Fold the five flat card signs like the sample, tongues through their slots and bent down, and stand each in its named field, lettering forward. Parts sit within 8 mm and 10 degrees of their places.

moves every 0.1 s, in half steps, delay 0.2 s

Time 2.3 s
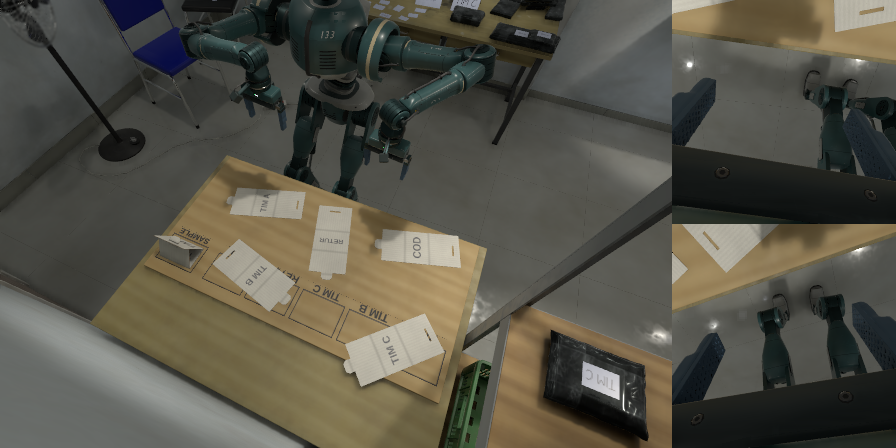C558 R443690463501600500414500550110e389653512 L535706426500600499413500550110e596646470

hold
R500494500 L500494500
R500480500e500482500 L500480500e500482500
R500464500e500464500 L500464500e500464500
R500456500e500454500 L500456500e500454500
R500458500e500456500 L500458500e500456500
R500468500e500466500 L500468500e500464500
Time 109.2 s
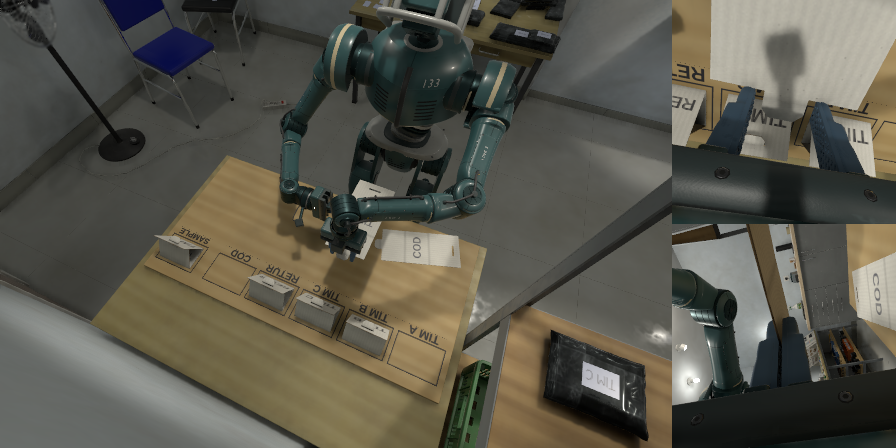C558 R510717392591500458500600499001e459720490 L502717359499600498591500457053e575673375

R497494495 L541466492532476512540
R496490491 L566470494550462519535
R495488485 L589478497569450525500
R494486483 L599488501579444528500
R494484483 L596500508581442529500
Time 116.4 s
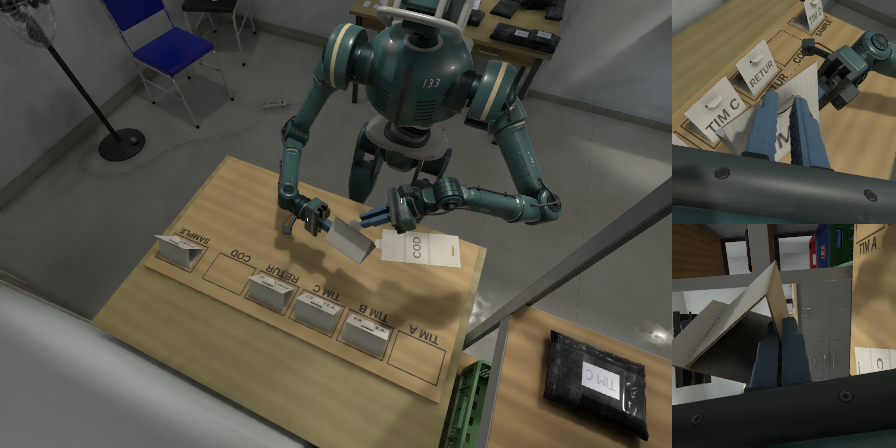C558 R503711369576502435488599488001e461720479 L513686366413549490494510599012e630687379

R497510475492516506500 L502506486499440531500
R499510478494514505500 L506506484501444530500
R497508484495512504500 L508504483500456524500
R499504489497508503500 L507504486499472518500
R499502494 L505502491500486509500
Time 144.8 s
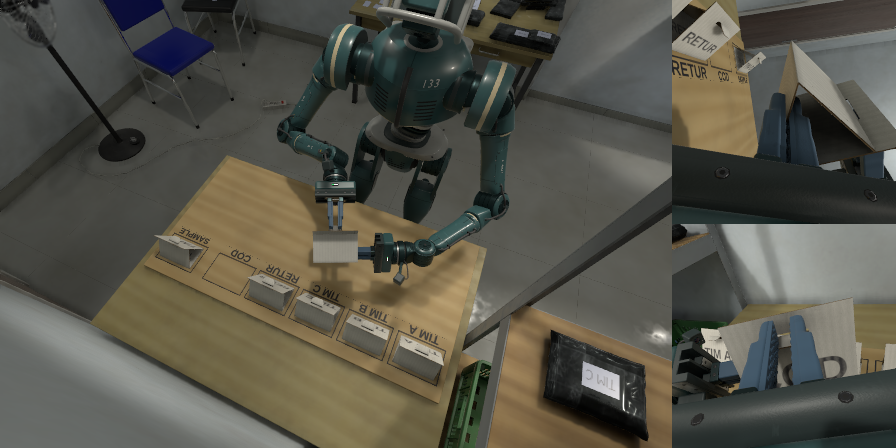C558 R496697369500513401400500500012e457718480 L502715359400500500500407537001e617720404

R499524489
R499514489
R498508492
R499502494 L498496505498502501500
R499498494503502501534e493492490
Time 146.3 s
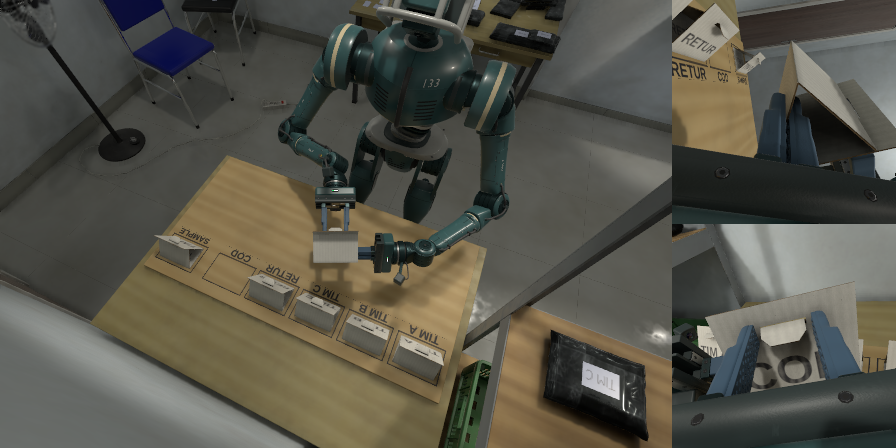C558 R496700367500514401400500500046e458718480 L502714359400500500500407537001e617720404

hold
R501496497500500500486
hold
hold
hold
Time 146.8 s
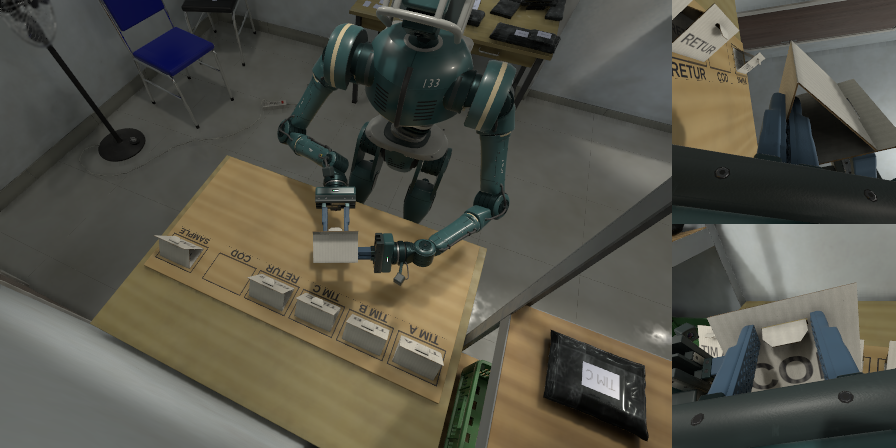C558 R497700366500515401400500500041e458718479 L502714359400500500500407537001e617720404

hold
R501498497497500499496
hold
R499498498500500500500
hold
hold
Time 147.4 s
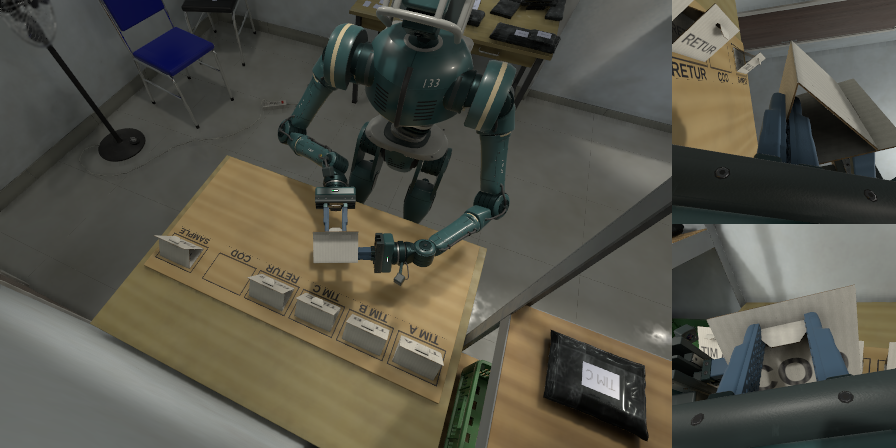C558 R496700366500514401400500500035e458718479 L502714359400500500500407537001e617720404

L499502503500500500521
hold
hold
hold
hold
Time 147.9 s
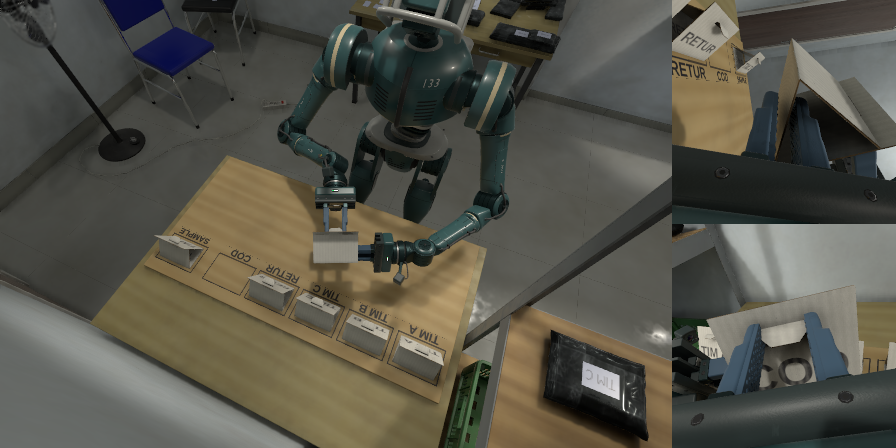C558 R496699366500514401400500500035e458718479 L502714359400500500500407537017e617720404

hold
L508500498
L522500499
L544500500
L568500499
R486502502502502499500 L590496500504502500540
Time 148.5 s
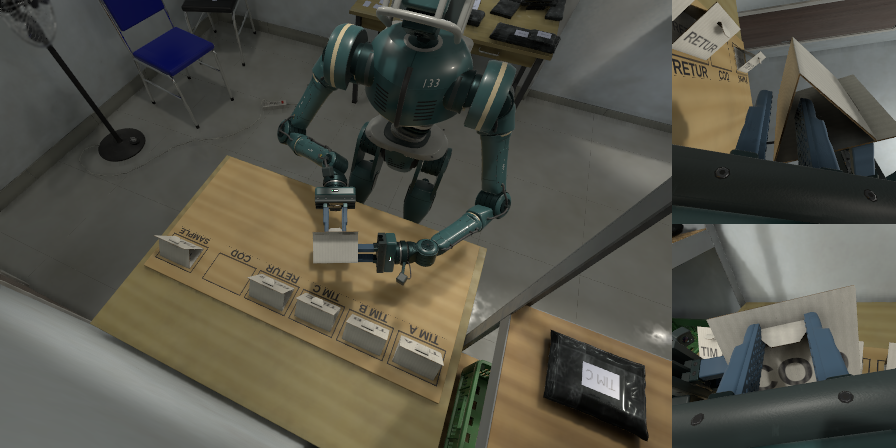C558 R496699366500514401400500500035e458718479 L505714359400500500500407537022e619720405

R463506506504506498500 L603492499509506500540
R433510511510510498500 L612488495517510499540
R405514513514514496500 L617484492523512498538e578462508
R384516516516518497500 L623482490528514498500e578456506
R376518517516520497500 L627480490530514499500e571454507
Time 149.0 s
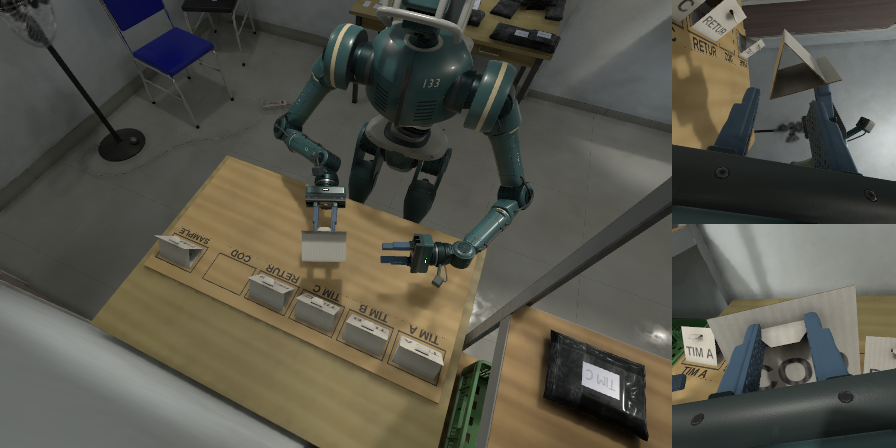C558 R486701368495519402400501505035e454716482 L531713358400501504501404529046e636717410

R374516518516520497500 L618480489530514499500
R372516519518518496500 L606480491526512499500
R375518520518518496500e454446530 L578486493519510498500
R375518520516520497500e462448527 L548492495513506499500
R377518519516520497500 L523496498
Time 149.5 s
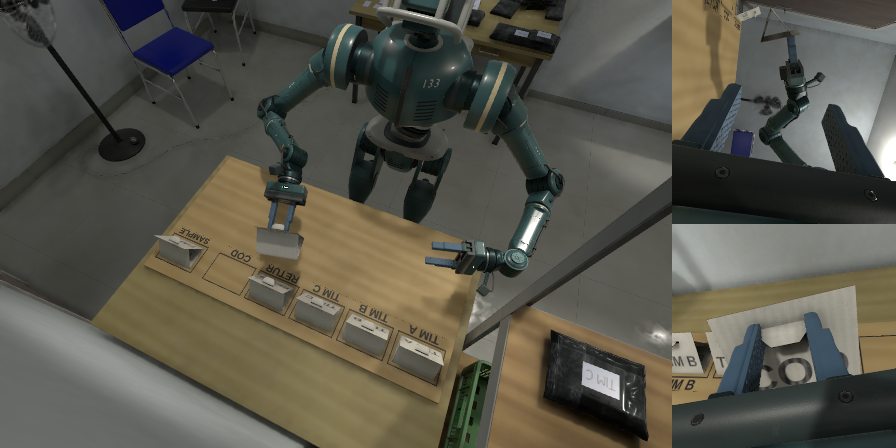C558 R453705373480534408403502522035e441704491 L561707355401500516500400504070e654705411

R377518519518518496500 L508498498503502501500
R387526512516516497500
R407538499513514499500
R429556480508510498500
R455572464
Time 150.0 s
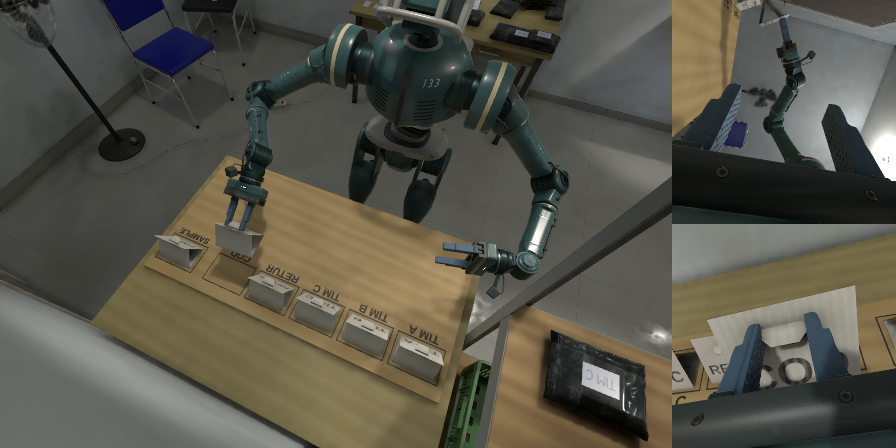C558 R421711377467548419408501538035e433692497 L566707355402500518500400500070e656703411

R471582452503502501500
R479584450
R484576457
R490564469
R495548480
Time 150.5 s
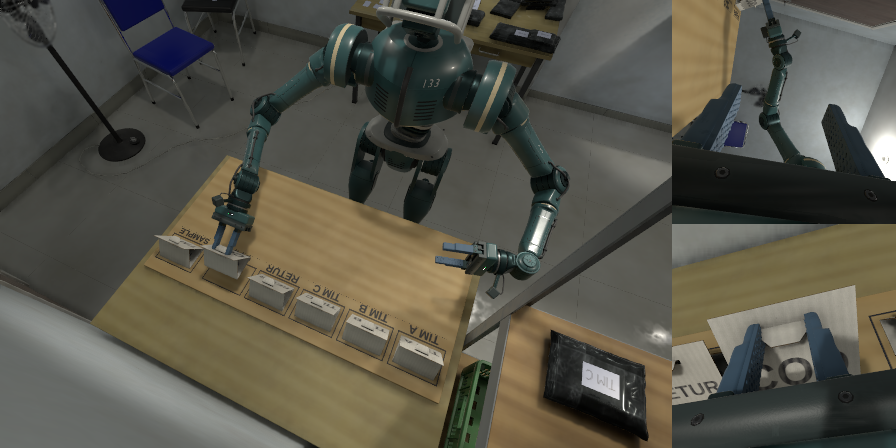C558 R410730367464550421409500542035e438699486 L566707355402500518500400500070e656703411

R499534489
R501524497
R503516501
R500508500
R500504500
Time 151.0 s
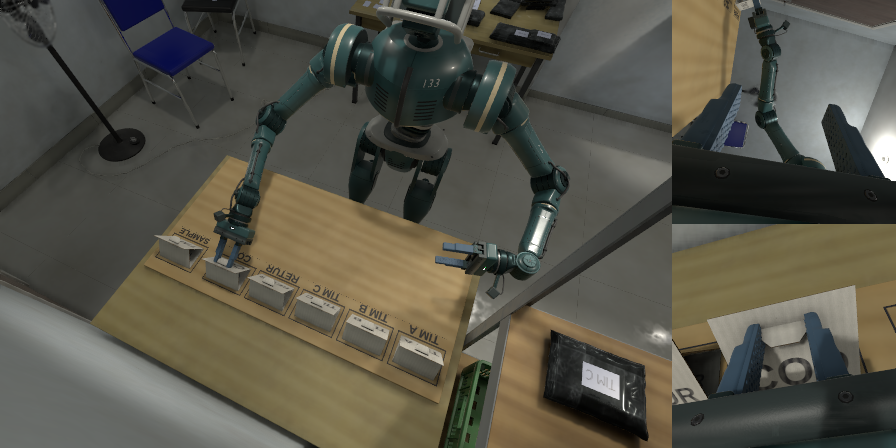C558 R409741363464550421409500542035e442703480 L566707355402500518500400500070e656703411

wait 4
R500502500
hold
hold
R498502501500500500515 L496512502489496481534
R499502503 L493524503473494462500
R502496510 L490540507455494437500
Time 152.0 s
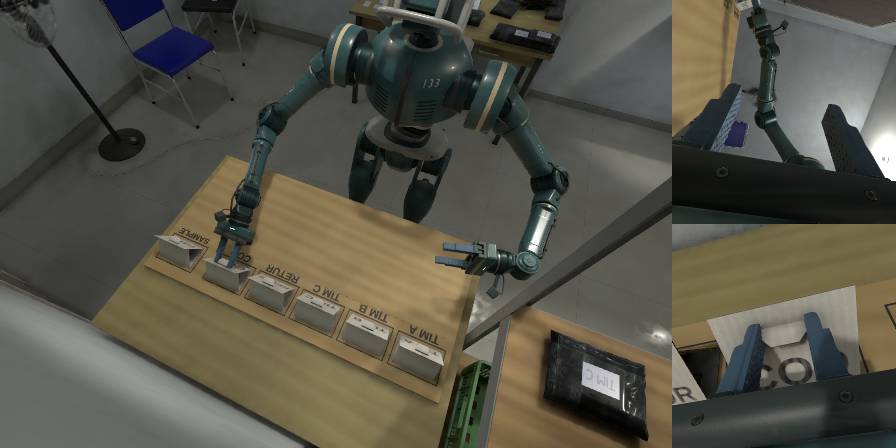C558 R409741363464550421409500542035e442704480 L566707355402500518500400500070e656703411

R508488518500500500540 L488552508444494420500
R519480531500498500540 L490550507442496426500e532406463
R526476541502498499540e484488547 L492546506444500440500e512434468
R542478549504494498536e483484554 L492544506444502451500
R566480553504490498500e484482560 L489540505440504461500
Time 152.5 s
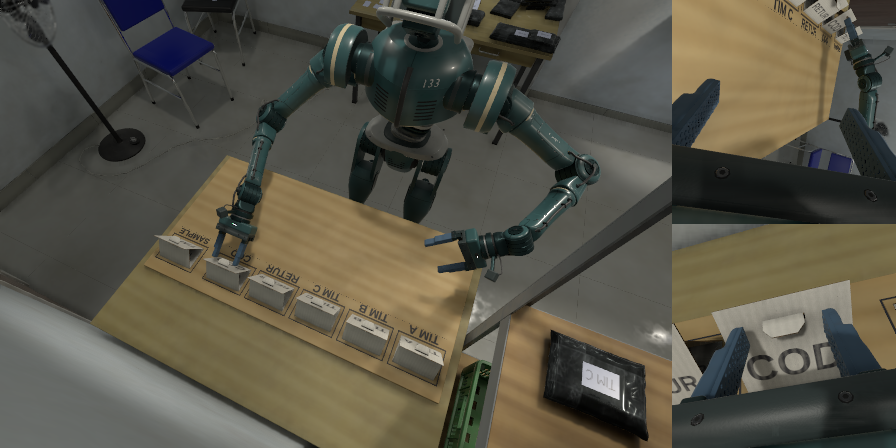C558 R411739367464550421409500541068e441704484 L563717356417556501449422536104e665684406

R584484558506486499500e486482561 L486536504437504469500
R590486557506482499500 L483532501436502476500e486554517
R597488557505480497500 L485526500437502483500e479582540
R605490560507480497500 L488518499446500488500e481580549
R611490564510478498500 L495512498457498489500
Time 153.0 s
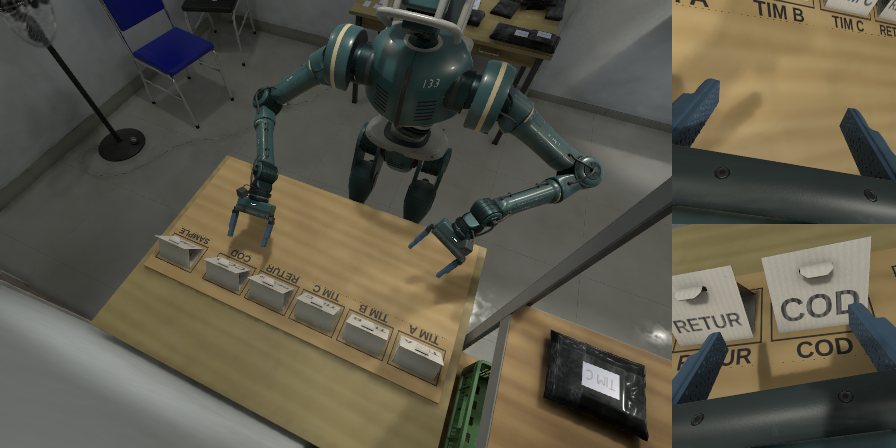C558 R429734382473554420405499532104e438699500 L560728358439571466431473567104e663686404

R610490562508478498500 L497506497475498494500
R601492557507480497500 L499504498
R577492544505486497500
R553496529504490498500
R526500514502494499500
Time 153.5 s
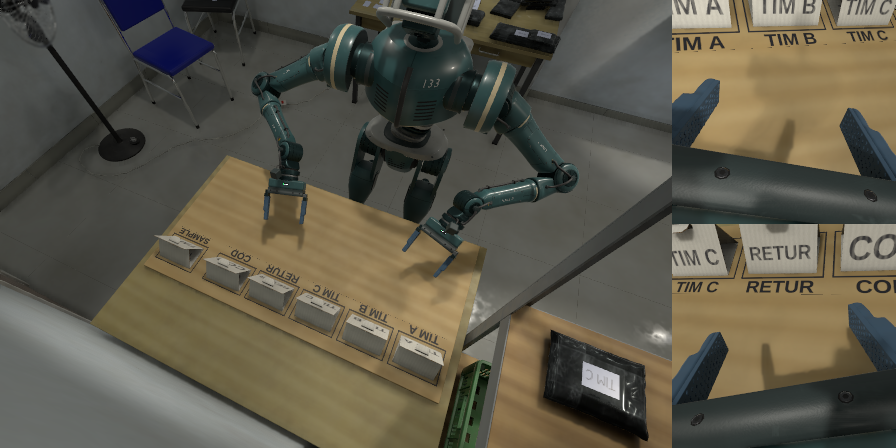C558 R457732398489560421401500514104e436694511 L558731358444561445430500571104e660699412

hold
hold
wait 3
R499498498
hold
hold
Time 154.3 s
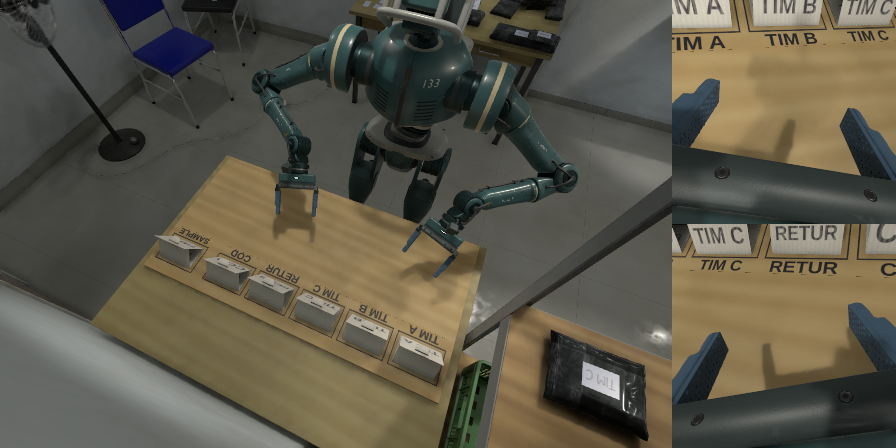C558 R464731402493561421400500509104e436693513 L558731358444562445429500571104e660699412

hold
hold
hold
hold
hold
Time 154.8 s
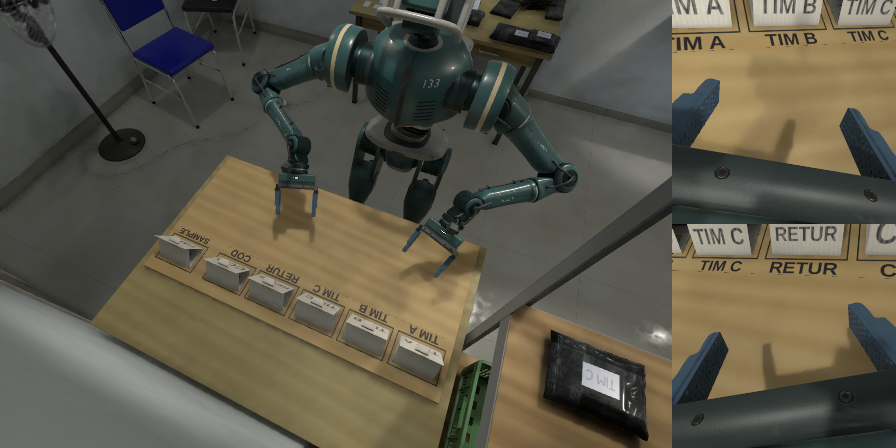C558 R464731402493561421400500509104e436693513 L558731358444562445429500571104e660699412

hold
hold
hold
hold
hold
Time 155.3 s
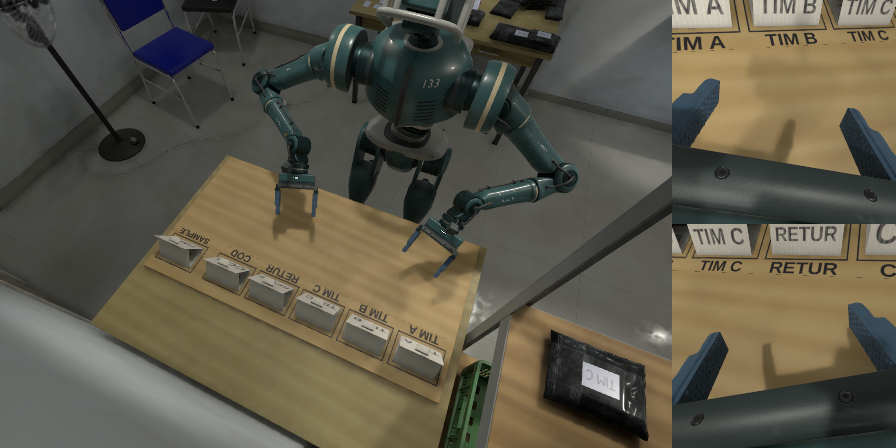C558 R464731402493561421400500509104e436693513 L558731358444562445429500571104e660699412

done
